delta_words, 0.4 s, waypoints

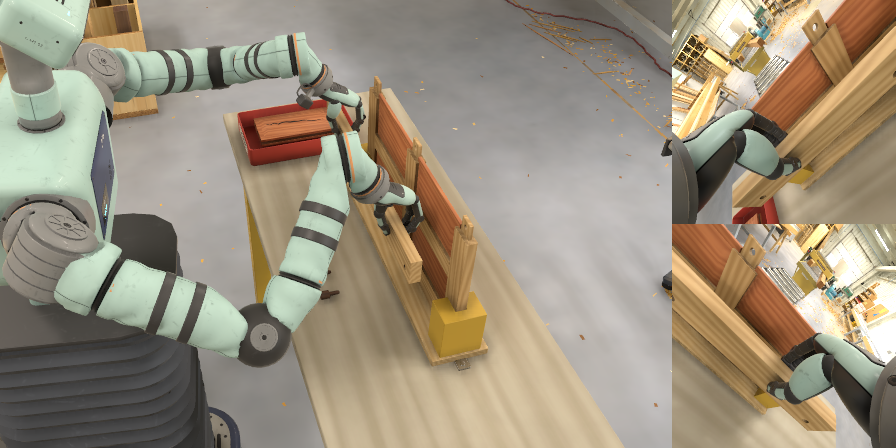R 100 836 924, 0 100 0, 96 0 27, 15, tips 13 25 104, 17 53 105, 4 53 105. L 17 836 1212, 0 100 0, -96 0 -28, 15, tips 13 -25 104, 18 -53 105, 4 -53 105. Base. Camera 1075, 0 67 75, 100 0 0

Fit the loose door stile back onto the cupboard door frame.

R right 13 up 89 away 4 close 15t501512496i500491497m500497499 L right 12 up 90 away 4 tipaway 0 close 15t501489496i500507498m500505498 B501500500
